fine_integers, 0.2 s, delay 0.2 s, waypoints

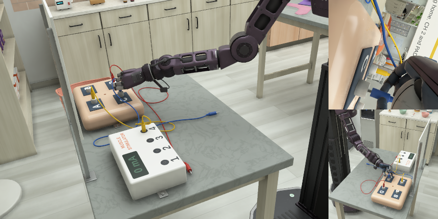R 583 -472 99, 42 -81 -40, 90 41 12, 1, tips 12 29 90, 15 47 91, 6 38 53, -9 37 46, -18 36 42. Base. Camera 879 560 582, -36 -79 -49, -88 46 -9
58350,-47249,9902,11686,16652,-6124,76,1249,2914,8996,1549,4683,9149,571,3815,5272,-852,3666,4644,-1840,3557,4247,0,0,0

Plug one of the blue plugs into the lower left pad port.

58258,-47426,8902,11664,16848,-6162,0,1753,4832,7829,1987,2873,7857,571,3818,5267,-860,3682,4609,-1807,3562,4262,-16,9,-2
